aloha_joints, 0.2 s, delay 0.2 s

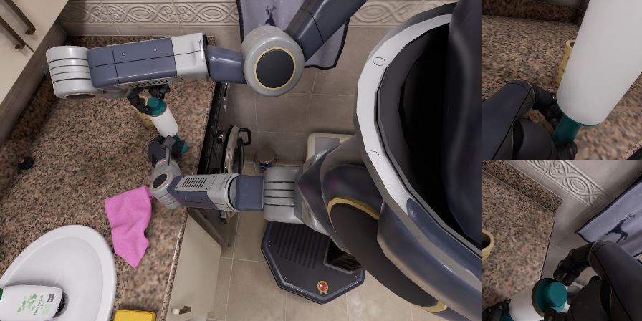R joints -45 61 31 35 -61 -107 110, 542 -4 1112, 0 0 -100, 3 -100 0, 37, tips 15 21 124, 24 74 125, 6 73 125, -10 40 64, -21 39 58. L joints -33 23 52 44 56 -45 -39, 544 -3 926, -1 -79 -61, -100 1 0, 19, tips 15 -29 124, 24 -62 125, 7 -64 125, -10 -43 56, -22 -42 51. Torso joints 833. Base. Camera 157 291 1595, 23 -39 -89, -93 -35 -9
[-0.584, 0.406, 0.901, 0.767, 0.977, -0.784, -0.680, 0.20, 0.015, -0.029, 0.124, 0.024, -0.062, 0.125, 0.007, -0.064, 0.125, -0.010, -0.043, 0.056, -0.022, -0.042, 0.051, -0.786, 1.060, 0.536, 0.614, -1.065, -1.863, 1.923, 0.39, 0.015, 0.021, 0.124, 0.024, 0.074, 0.125, 0.006, 0.073, 0.125, -0.010, 0.040, 0.064, -0.021, 0.039, 0.058, 0.833, 0.000, 0.000, 0.000]

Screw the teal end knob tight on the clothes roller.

[-0.582, 0.407, 0.902, 0.756, 0.979, -0.781, -0.691, 0.04, 0.016, -0.057, 0.113, 0.021, -0.047, 0.119, 0.006, -0.052, 0.121, -0.010, -0.043, 0.056, -0.022, -0.042, 0.051, -0.885, 0.839, 0.488, 1.018, -1.013, -1.686, 1.374, 0.39, 0.014, 0.021, 0.124, 0.024, 0.074, 0.125, 0.006, 0.073, 0.125, -0.010, 0.040, 0.066, -0.021, 0.039, 0.060, 0.833, 0.000, 0.000, 0.000]
